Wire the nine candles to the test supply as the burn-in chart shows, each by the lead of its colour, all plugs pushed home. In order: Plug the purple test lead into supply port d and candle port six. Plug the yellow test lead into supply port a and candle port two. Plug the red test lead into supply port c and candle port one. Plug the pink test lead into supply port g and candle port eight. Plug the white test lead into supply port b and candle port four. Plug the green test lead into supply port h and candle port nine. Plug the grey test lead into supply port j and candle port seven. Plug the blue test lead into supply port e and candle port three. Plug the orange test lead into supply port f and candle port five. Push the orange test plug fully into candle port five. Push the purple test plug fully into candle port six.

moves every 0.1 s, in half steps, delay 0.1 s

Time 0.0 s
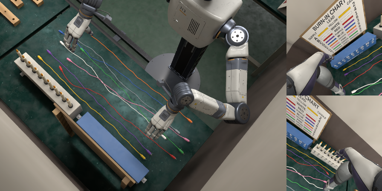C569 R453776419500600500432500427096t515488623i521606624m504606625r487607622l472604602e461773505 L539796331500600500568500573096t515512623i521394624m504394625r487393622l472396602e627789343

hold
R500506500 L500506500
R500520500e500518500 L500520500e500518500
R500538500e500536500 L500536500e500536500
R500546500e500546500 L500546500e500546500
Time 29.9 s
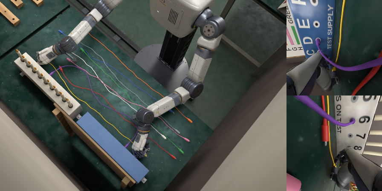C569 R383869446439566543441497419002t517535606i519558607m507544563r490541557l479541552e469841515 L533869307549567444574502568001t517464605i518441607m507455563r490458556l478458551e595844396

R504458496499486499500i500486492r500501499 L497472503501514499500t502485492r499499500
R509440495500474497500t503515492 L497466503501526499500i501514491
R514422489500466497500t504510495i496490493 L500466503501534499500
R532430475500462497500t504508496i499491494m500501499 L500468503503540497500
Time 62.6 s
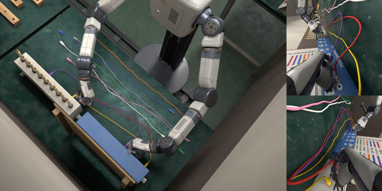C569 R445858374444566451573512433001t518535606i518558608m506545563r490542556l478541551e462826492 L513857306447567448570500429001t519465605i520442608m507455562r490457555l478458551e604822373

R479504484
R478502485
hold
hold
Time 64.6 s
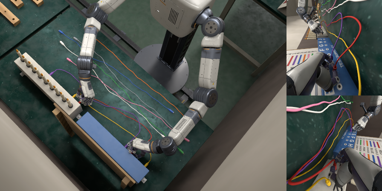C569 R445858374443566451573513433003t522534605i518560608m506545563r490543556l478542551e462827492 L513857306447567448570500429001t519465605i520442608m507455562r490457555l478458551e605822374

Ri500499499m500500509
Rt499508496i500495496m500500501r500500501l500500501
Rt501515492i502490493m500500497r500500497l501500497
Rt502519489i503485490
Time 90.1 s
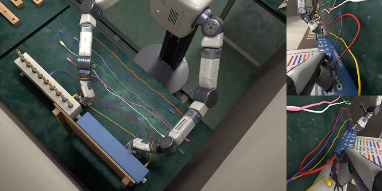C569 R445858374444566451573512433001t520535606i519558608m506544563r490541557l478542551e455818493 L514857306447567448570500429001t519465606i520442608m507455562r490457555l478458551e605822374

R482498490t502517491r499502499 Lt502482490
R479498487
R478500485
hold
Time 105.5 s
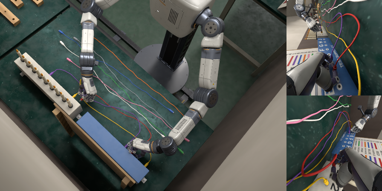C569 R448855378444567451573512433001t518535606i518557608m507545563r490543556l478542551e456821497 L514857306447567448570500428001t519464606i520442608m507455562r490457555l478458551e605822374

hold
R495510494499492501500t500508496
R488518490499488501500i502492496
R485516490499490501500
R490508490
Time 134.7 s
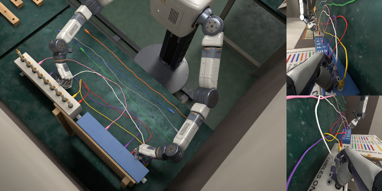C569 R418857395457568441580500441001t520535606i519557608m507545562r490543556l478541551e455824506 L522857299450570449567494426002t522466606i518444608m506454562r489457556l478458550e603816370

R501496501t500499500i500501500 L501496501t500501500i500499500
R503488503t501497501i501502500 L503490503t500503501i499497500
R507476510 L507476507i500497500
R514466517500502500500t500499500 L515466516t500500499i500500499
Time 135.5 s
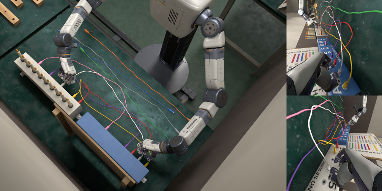C569 R423850402451568446574500433008t519531606i518564608m507544568r490541559l478541553e454824516 L528851304455570445573494432009t519470606i518437608m506456568r490458560l478460553e616818372

R528500553500540500500t499499500m500500505r500499503l500500503 L549498523500462503500r500501505
R524502554500540500500r500500502l500500502 L550500516498462504500t499500500m500500502l501501504
R520504556497542500500r500500502l500500502 L553504510498462504500m500500501l500500502e576484519
R517504556499542501500r500500502 L555506506499462501500m500500501r500500501l500500501
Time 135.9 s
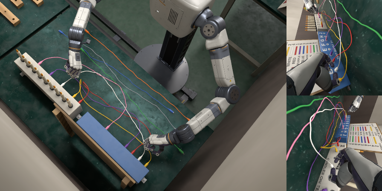C569 R428850413438568460554500416009t518530606i518564608m507543574r490540564l478540558e456826529 L538850308469569434588495453009t518471606i518436608m506457573r490459565l479461559e634819378

R515504557500542500500 L554504504499462501500
R515504557500542500500r500500501 L554504504500464503500
R515506557500542500500 L554506504500464503500
R515506557499542501500 L554504504500462503500
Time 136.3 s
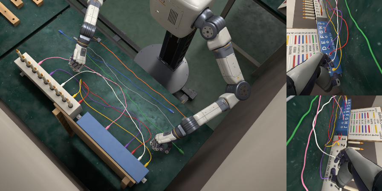C569 R431851427429568481525499403009t518530606i518564608m507543574r490540566l478540559e465836538 L551851309488568428598497480009t518470606i518436608m506457574r490459566l478461559e648815383

R514506556500542500500 L552504503499462501500
R514506558501544501500 L552504503499462501500
R515506557501542501500 L552506503499462501500
R517508556501542501500 L554506504500460503500
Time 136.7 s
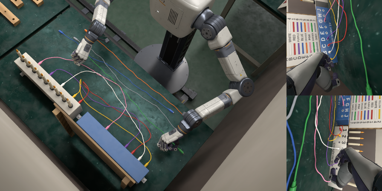C569 R433852438426567499499498400009t518530606i518564608m507543574r490540566l478540559e472841540 L561852310504567426600498503009t518470606i518436608m506457574r490459566l478461559e652818387

R515510554500542500500 L554510504499460501500
R515514554500542500500 L552514503499460501500
R514524553503542500500 L548522501499462501500
R513532546503542500500 L544528503499462501500
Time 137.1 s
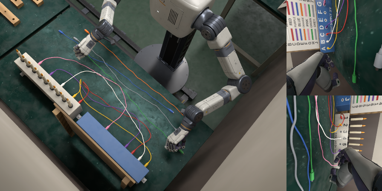C569 R436855452429567522468497405009t518530606i518564608m507543574r490540566l478540559e484848541 L574854311524567430594500533009t518470606i518436608m506457574r490459566l478461559e653828397

R510538537503542500500 L537534504499462501500
R508538529501540501500 L528534504499462501500
R505528517500534500500 L517526500499468501500
R504518507500528500500 L508516500500474500500
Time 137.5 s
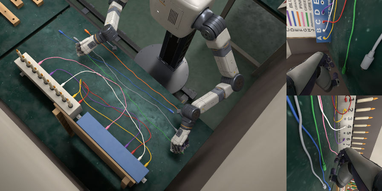C569 R438861458437567539446497416009t518530606i518564608m507543574r490540566l478540559e490852538 L581860312538567437585502553009t518470606i518436608m506457574r490459566l478461559e649836402

R501506501500516500500 L503506500500486500500
R500502500
L500500500
L500500500
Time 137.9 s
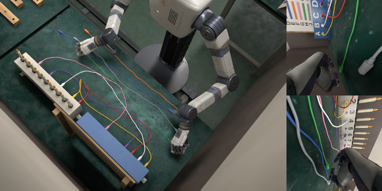C569 R439862459441567545438497422009t518530606i518564608m507543574r490540566l478540559e493854534 L582862312544567440580502560009t518470606i518436608m506457574r490459566l478461559e644840404

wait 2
R503510500t500502499i500498499 L500510500t500498499i500502499
R504518502t500504498i501496498m500500498r500500498l501500499 L500520503t500496498i501504498m500500498r500500499l501500499
R504522502t500501500i500499500m499500500r499500500l501500500 L500528503t500498499i500502499m500499500r501500500l501500500
R501520499t500503499i500497499m500500499r500500499l500500499 L499526501t500497499i500503499m500500499r500500499l500500499
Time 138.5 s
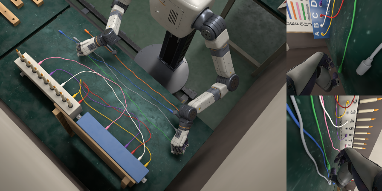C569 R439864459441567545438497422006t518532606i518562607m507543573r490540566l479540559e494854535 L581863312544567440580502560007t518469606i518438607m506457573r490459565l478461559e644840405

R501516499t500499501i500501501m500500502r500500501l500499501 L501524499t500501501i500499501m500500502r500500501l500500501
R499514499t500501500i500498500m500500501 L501522499t500499500i500501500m500500501r500501500l501500500
R495508494500496500500t500499501i500501501l500500501 L500516500t500498501i500503501r500500501l500500501
R488504487500492500500 L499508501t500496501i500504501
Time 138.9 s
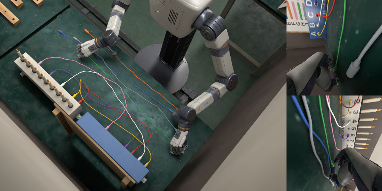C569 R439867459441567545438497422005t518533606i518562607m506543574r490540566l479539559e495855535 L582868312544567440580502560005t518467606i518439607m507457574r490460566l479461559e644841406

R484500483500490500500 Li500504501
R482502481500490500500 Lt501501500i501505500
R485502481500488500500 Lt501500499i501503498
R486502483500488500500 Lt501497498i501505497m500500498r500500497l501500498
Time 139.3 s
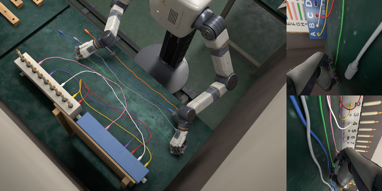C569 R436868456438567541443497418006t518532606i518562608m506543574r490540566l478539560e493854535 L581869312543567440580502560002t517465607i518441609m507457574r490460566l478461560e643842407

R490506490 L501508501501498499500t501493497i501506496m500500497
R494510500i500495500 Lm500500497r500500497l501499497
R499510501 Lm500500497r500500497
R500506500i500495500 Lm500500497r500500497l501500498
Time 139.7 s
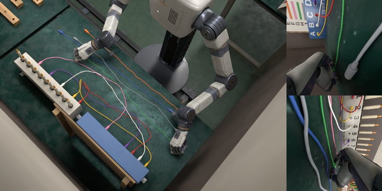C569 R434869454436567538447497415005t517532606i518561608m506543574r490540566l478539560e491853535 L581869312544567440579502561001t517465606i518442607m507457571r490460563l479461557e643842407

R501508499i501495500 Li501506497m500500497r500500497l500500498
Ri501495500
Ri501494499 Lm500500497r500499497l500500498
Ri501494499
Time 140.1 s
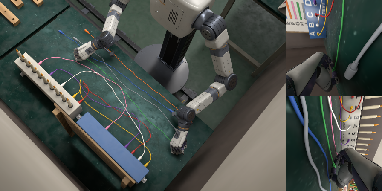C569 R434869453436567537447496415003t517532606i518558609m506543574r490540566l478539560e491853535 L581869312544567440579502561001t517465606i518442607m507457568r490460560l479460555e643842407

Rt500501499i500498498 Lm500500497r500499497l500499498
Rt501504498i501496497m500500499r500500499l501500499
Rt501507497i501494496m500500497r500500497l501500497
R503502500t501510496i502489495 L499502501t502489495i502510495m500499499r499498499l500499499
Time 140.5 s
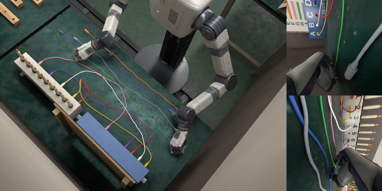C569 R434869454436567537447496415002t517534606i519557608m506543573r490540565l479539559e491853535 L581869312544567440579502561001t517465606i518442607m507456564r490459557l478459552e643842407

R504494499t502514493i503485491m500500497r500500497l501500497 L499492501t503485492i503513493
R504480499501496499500m500500497r500500497l500500498 L496478504500504500500m500499499
R503460497500488497500i503486491m500500497l500500498 L491458508499512499500t502487492l500500499
R494452497499480496500t501509496i502490495m500500497r500500497l500500498 L477450516500520497500t501491495i502508496
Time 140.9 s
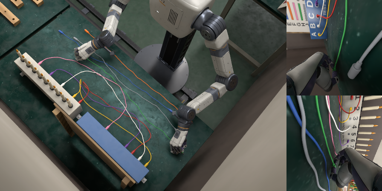C569 R435865453435567536450498413001t518534606i519556608m506543569r490540561l479539555e490852536 L580865313542567439581502558001t518465606i518442608m507455563r490457556l478458551e645840406

R479454495499474493500t500507497i501492496m500500497l501501498 L455452526500528497500t500493496i501506497
R463466496499468493500m500500497r500501497l500501498 L431464535500532497500
R453478494499466493500t501508496i500491495m500500497l500501498 L413478541500532497500
R451488497499468493500t502510495i502490494m500501498r500501498 L403490545500532497500
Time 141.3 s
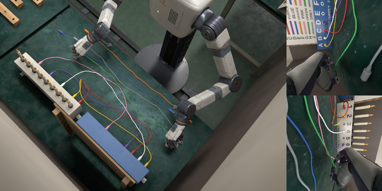C569 R430858452433570524466499406001t517534607i519556609m506543565r490540558l479540553e484849539 L570858318532566432590500543001t517465606i518442608m507455563r489457556l478458551e646837402

R448490497499468493500t502511494i502488493m500501498l500501499 L400494548500532497500
R446492496500468494500t501513493i501487491m500501499r500501499l500501499 L401494547500534497500
R445492497502468496500t502514492i500486490m500501499 L401492547500534497500
R446494498502468496500t502516491i501485489r499501499 L403494545500534497500t501492496i501507497
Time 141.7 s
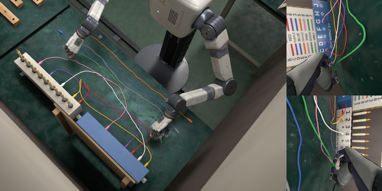C569 R420856450432573509487500401001t518534606i521556609m506544563r490541557l478542551e474840547 L549856327518565426598498521001t517465606i518442608m507455563r489457556l478458551e639838398

R446492498502466496500r499501499 L401494547502532496500t501493496i501506497
R448494497502466496500 L401494547502532496500t501492496i501507497
R446494496501468499500r500501499 L401492547500534497500t501493496
R446494496500468500500 L400492548500534497500t501491495i501508496
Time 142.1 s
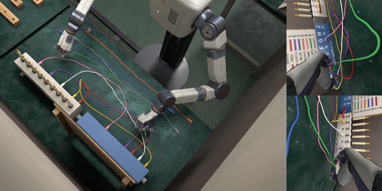C569 R409855449433574495510502401002t518534607i518556609m506545563r490542556l478542551e464829551 L529855336503565424600494499001t517465606i518442608m507455563r489457556l478458551e629839393

R448492497501466501500 L403492545500532497500t502490494i502509495e434502485
R446492498501466501500 L401494547501532499500t502488493i502511494e432500487
R446494498500468503500 L401494547501534499500t502487492i503512493e431496485
R446494496498468504500 L401494547500534497500t502485491i503513492
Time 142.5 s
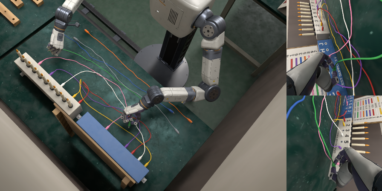C569 R398853448435574481532504405002t518534607i518556609m506545563r490543556l478542551e457819552 L508853345487565425597493476001t518465606i518442608m507455563r489457556l478458551e616839389

R448496494500468506500 L401492547500534497500t502485491i501514492
R449498490500466506500t502514492i503486491 L406496537500532497500t502485492
R452504485500466506500t501510494i502490494 L415502520500532497500t503484491
R455508479497466506500t501507496i502492496r500501500 L431510502502534496500
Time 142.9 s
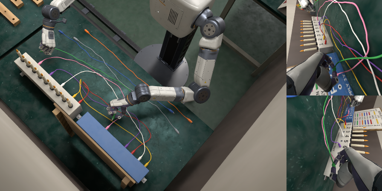C569 R388853446439571466552505415002t518534607i518556609m506545563r490543556l478542551e453816546 L488852353472566430589490455001t517465606i518442608m507455563r489457556l478458551e601837386

R460510475496466507500 L449514487502534496500
R472510477496470507500 L468514481501530499500
R485508484498476507500 L485510484501526499500
R493504493500484506500 L495504491500518500500
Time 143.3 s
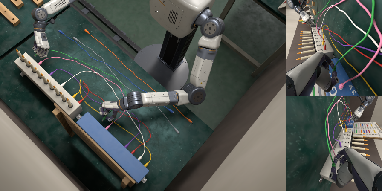C569 R381855440445568452569505428002t518534606i520556609m506545563r490543556l478542551e451818532 L478855352459567438577488437001t517465606i518442608m507455563r489457556l478458551e593830381

R497502497500492503500 Lt502488494i502511494
Lt502493496i501507496r500500499
R500500500
R500500500500500500500
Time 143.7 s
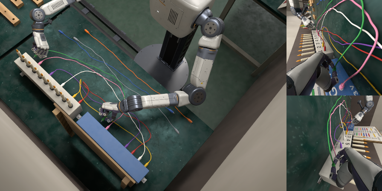C569 R380855440446567448573506432002t518534606i520556609m506545563r490543556l478542551e450818529 L477855351456567440573488433001t517465606i518442608m507455563r490457556l478458551e593829380

hold
hold
R494508497500496500500t500508496i500492495 L495508494506506495500t501492496
R490514493500494500500 L489516488509512492500t501491495
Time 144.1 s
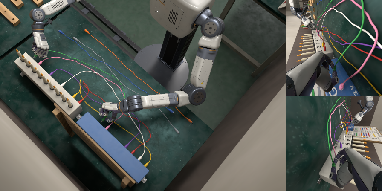C569 R380855440447567448574506433002t518534606i519556609m506545563r490543556l478542551e450818528 L477856351456568441572488432001t518465606i518442608m507455563r490457555l478458551e592828379

R490514490i501491495 L488514487507510493500i501508496
R493508493 L493510493
L494502497
R499498499 L497500497
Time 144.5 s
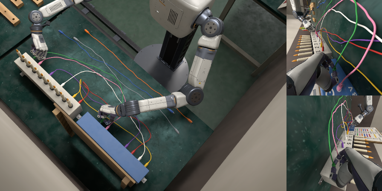C569 R379857438448567447575506434002t518534607i518556609m506545563r490543556l478542551e449817524 L475858349455571446568488428001t518465606i518442608m507455563r490457555l478458551e589826379

R497500497 L496498496
R495502494 L496500496
R495502494 L496500496
R495500494 L496500493
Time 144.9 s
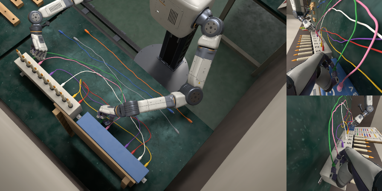C569 R378858437448567447575506434002t518534606i518556609m506545563r490543556l478542551e449817522 L474858348455571446569488428001t518465606i518442608m507455563r490457555l478458551e588826379

Rt501509495i502490494
Rt501511494i502488493 Lt501490495i502509495
Rt501513493i503487492 Lt501489494i502510494
R497500497t501514492i501485490 Lt501487493i502512493
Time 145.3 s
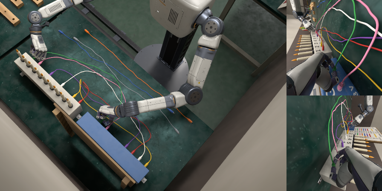C569 R377857437448567447575506434001t518534606i523555609m506545563r490543556l478542551e449817522 L474858348455571446568488428001t518465606i518442608m507455563r490457555l478458551e587826379

Rt502517491i499484489 Lt502485492i503513492
Rt502518490i503481487 Lt502483491i503515491
Lt502482490i504516490
Lt502482489
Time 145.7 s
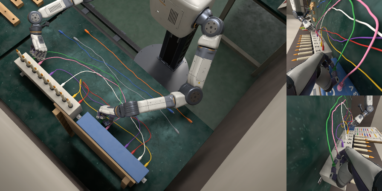C569 R378857437448567447575506434002t518534606i519556609m506545563r490543556l478542551e449817522 L474858348455571446568488428001t518465606i518442608m507455563r490457555l478458551e587826379

hold
hold
L496500496500502500500
L493498493499504501500
L493498490499506501500
